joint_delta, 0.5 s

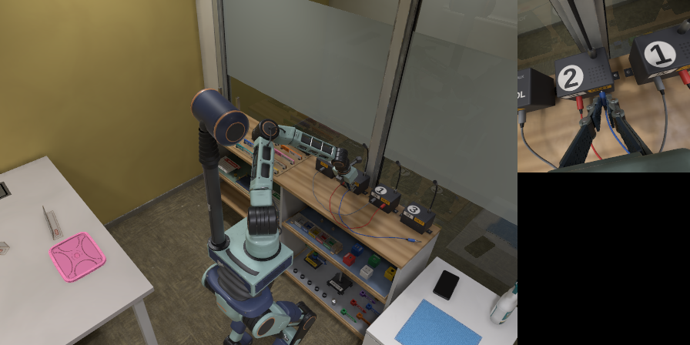R joints -49 58 -69 108 -89 -46 -61, 636 8 61, 48 0 -88, -2 -100 -1, 13. Torso joints 257. Base. Camera -691 -746 1351, 53 56 -63, 72 -69 -1

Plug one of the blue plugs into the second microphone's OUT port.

R510508506479515512498487
